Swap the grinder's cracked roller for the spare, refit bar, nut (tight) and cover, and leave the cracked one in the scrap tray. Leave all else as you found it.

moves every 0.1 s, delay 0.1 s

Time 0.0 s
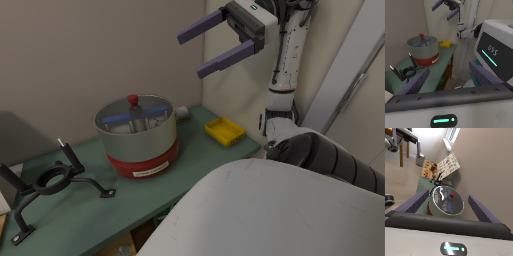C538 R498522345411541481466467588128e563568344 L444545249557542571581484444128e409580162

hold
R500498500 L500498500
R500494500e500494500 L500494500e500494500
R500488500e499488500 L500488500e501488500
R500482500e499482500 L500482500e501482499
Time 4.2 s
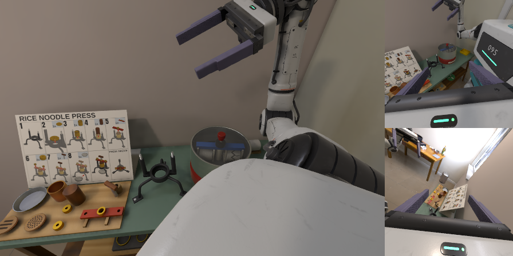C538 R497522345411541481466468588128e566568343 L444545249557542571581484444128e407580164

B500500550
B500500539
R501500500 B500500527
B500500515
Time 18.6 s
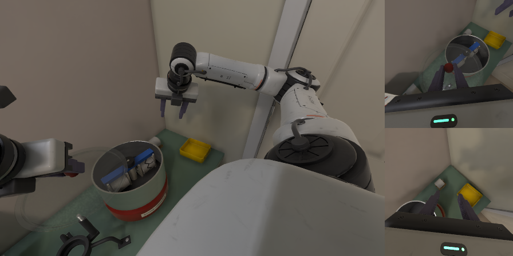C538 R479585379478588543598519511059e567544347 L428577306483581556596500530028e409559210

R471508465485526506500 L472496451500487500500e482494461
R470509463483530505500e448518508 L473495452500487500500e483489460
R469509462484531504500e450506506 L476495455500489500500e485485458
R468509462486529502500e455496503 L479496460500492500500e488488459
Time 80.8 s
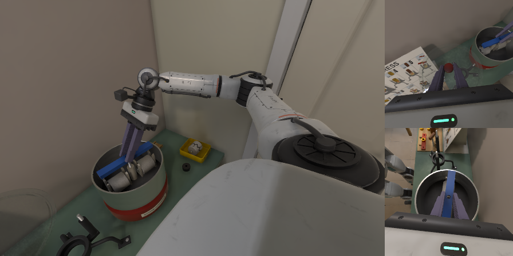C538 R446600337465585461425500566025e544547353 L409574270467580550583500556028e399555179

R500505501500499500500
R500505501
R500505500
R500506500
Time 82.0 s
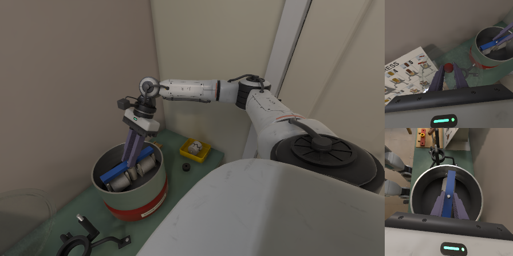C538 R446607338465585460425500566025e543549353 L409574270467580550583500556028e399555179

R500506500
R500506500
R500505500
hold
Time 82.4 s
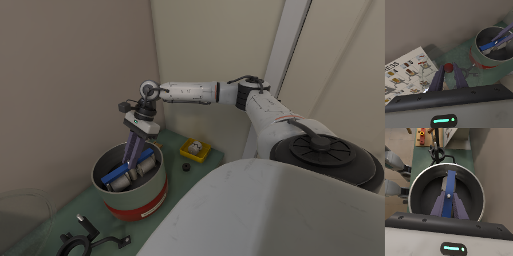C538 R445609338465585460425500566025e543550353 L409574270467580550583500556028e399555179

hold
R500500500500500500500
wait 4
R500500500500500500533
hold
hold
hold
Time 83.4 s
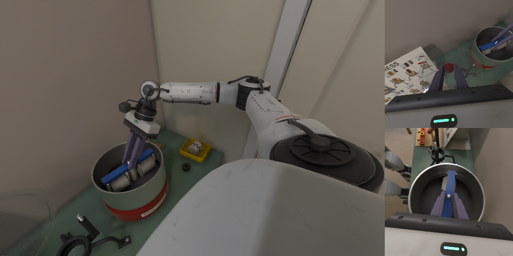C538 R445609338465585460425500566033e543550353 L409574270467580550583500556028e399555179

hold
hold
R500495500
R501485500
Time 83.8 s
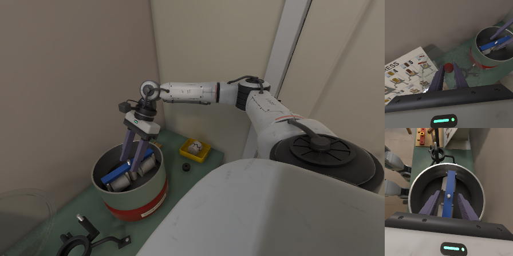C538 R446609338465585460425500566058e543550353 L409574270467580550583500556028e399555179

R505474503503498499500
R513467508506495499500
R525472515508492498500
R539487523509490498500
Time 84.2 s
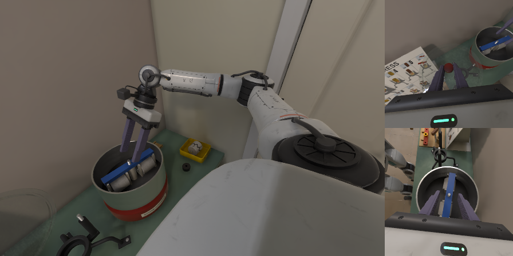C538 R450597340467587464422496562058e545547353 L409574270467580550583500556028e399555179

R547498529510489498500
R550502531511489497500
R549502530511488496500
R549503529511487495500
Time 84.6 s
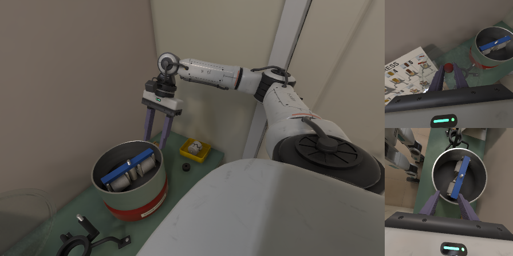C538 R470596353476593473412491547058e556544351 L409574270467580550583500556028e399555179

R546508528511486495500
R540516525511486494500
R531527520511486494500
R522539515511486494500
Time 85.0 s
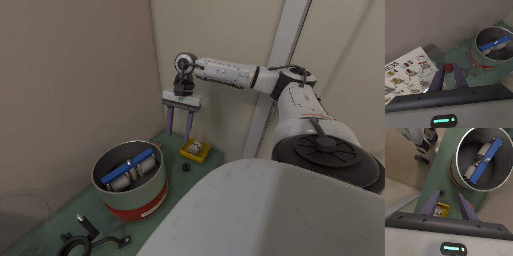C538 R488601364487598485404491526058e566542348 L409574270467580550583500556028e398555179

R514548510510487494500
R507553505508489494500
R502552502506491495500
R500548501504494497500
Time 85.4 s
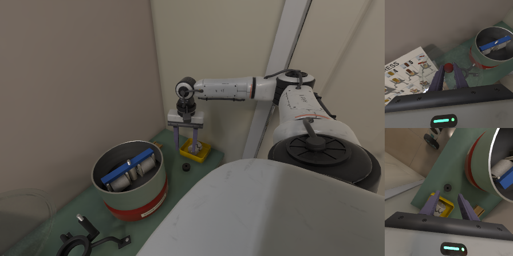C538 R494622368497600497400498507058e567544347 L409574270467580550583500556028e399555179

R500539501502496498500
R501527500
R500516500
hold
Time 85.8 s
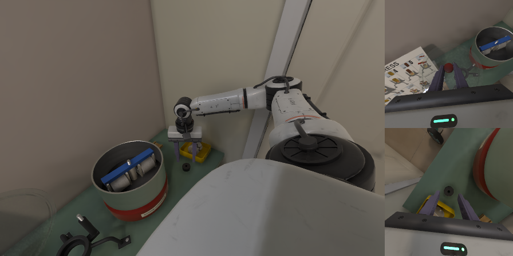C538 R494637368500600499400500502058e563548349 L409574270467580550583500556028e399555179

hold
hold
hold
R500508500
R500516500e495500502
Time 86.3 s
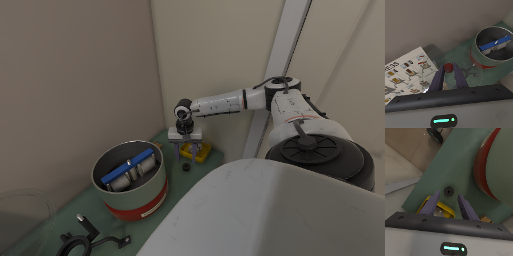C538 R494638368500600500400500502058e563548349 L409574270467580550583500556028e399555179

R501520499
R500518500
R501517499
R500513500
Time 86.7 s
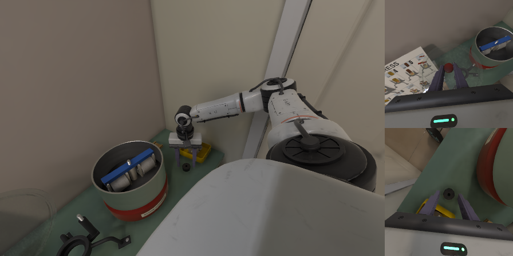C538 R494646368500600499400500502058e560549349 L409574270467580550583500556028e399555179

R500508500
hold
hold
hold
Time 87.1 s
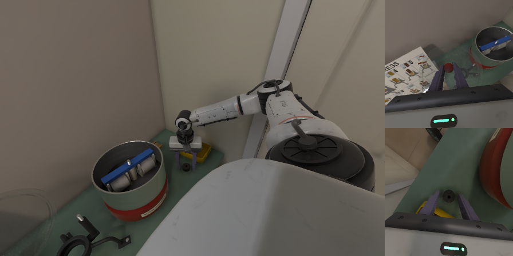C538 R494650368500600499400500502058e559550350 L409574270467580550583500556028e399555179

R500500501501500500460
R500500500501500500460
R500500500500500500460
hold
hold
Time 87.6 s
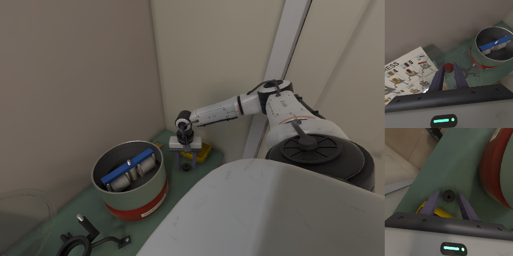C538 R494650368500600500400500502058e559550350 L409574270467580550583500556028e399555179

R500500500500500500460
hold
hold
R500494500
R500484500
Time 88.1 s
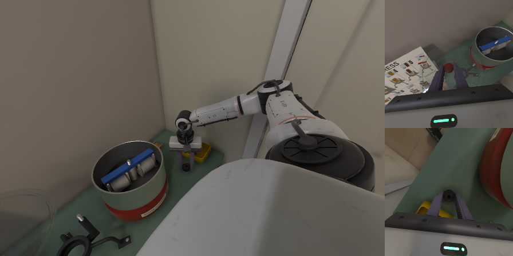C538 R494650368500600500400500502037e559550350 L409574270467580550583500556028e399555179

R500471500
R500460500
R500453500500497500500
R500450499499492500500
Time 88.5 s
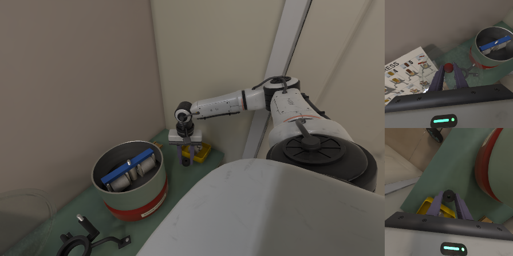C538 R494638368500600500400500502037e563547349 L409574270467580550583500556028e399555179

R500448499499487500500
R500448500500482500500
R497450498500477500500
R491451494500472499500
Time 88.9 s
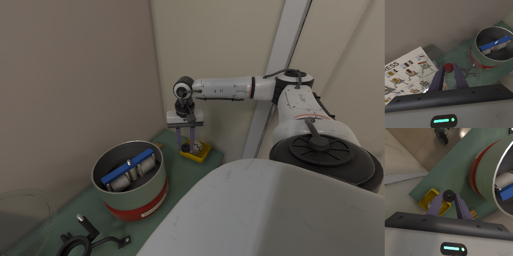C538 R494615368499600500401499483037e567543348 L409574270467580550583500556028e399555179

R481458488500468499500
R470468482500464499500
R462480477500465500500e464499511
R458491474500468500500e460498510
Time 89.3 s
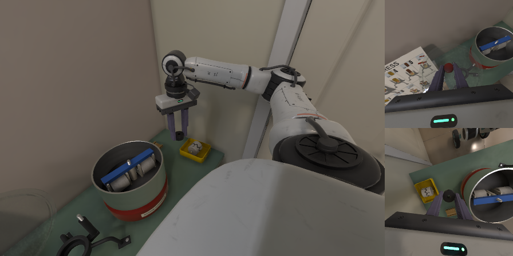C538 R486597363500600500420500440037e559543350 L409574270467580550583500556028e398555179

R456498473500471500500
R456500473500474500500
R456500473500477501500
R456501473500479501500
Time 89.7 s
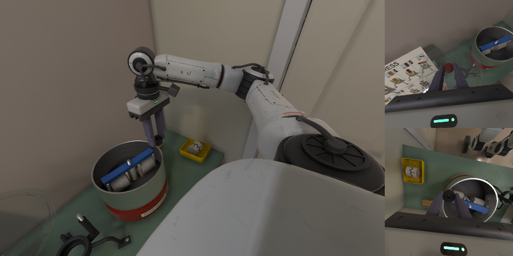C538 R467595352501600500455500411037e540543354 L409574270467580550583500556028e399555179

R459503474500482500500
R464506477500486500500
R475510485500491501500
R489515493
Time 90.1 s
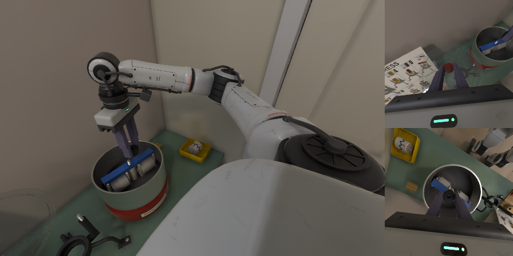C538 R450596340501600500481500402037e522544352 L409574270467580550583500556028e399555179

R497513498
hold
R500501500
hold
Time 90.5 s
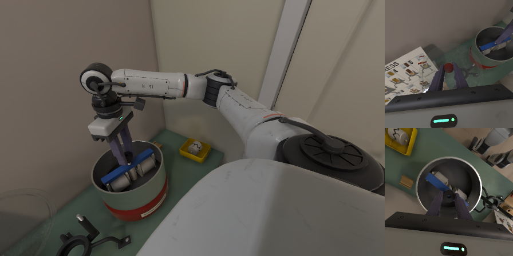C538 R446601338500600500484500401037e519546351 L409574270467580550583500556028e399555179

hold
R500501500
R500503500
R500505500
R500506500
